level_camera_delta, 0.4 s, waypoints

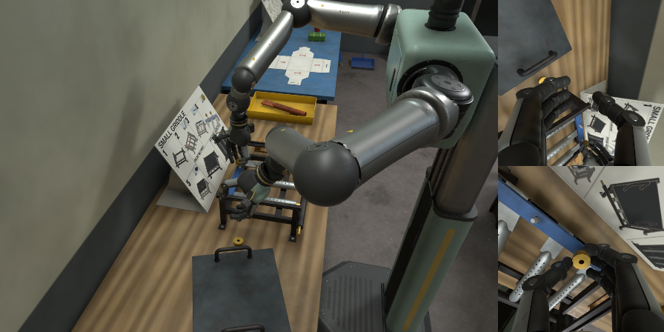R -37 810 1067, 0 100 1, -53 -1 85, 25, tips 0 -21 146, 23 14 146, 0 21 148, -23 14 146. L -55 740 767, -59 79 15, -72 -60 34, 35, tips 0 27 145, 23 -25 147, 0 -25 147, -23 -25 147. Base. Camera 933, 0 62 79, 100 1 0

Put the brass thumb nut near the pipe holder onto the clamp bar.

R498501500500500500484t500504499i500501500m500493498r500500500 L500500500500500500499t500500500i500500500m500499500r500500499 B500500500
